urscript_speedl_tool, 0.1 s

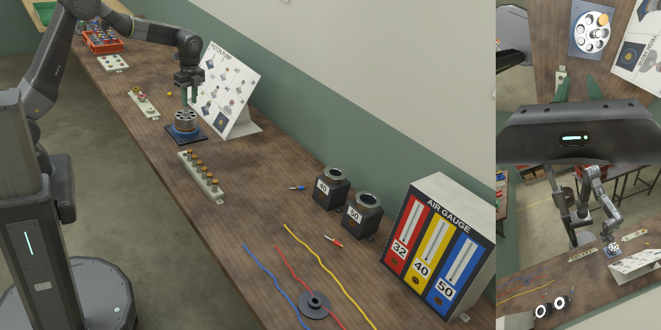R -162 715 1375, 0 100 0, 70 0 72, 32. Base. Camera 911, 5 58 81, 100 -8 0

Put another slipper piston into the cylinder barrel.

speedl(in_tool([-0.151, -0.120, 0.123, 0.00, 0.00, 0.00]), a=5)
rq_move(180)
set_base([0.000, 0.000, 0.00])
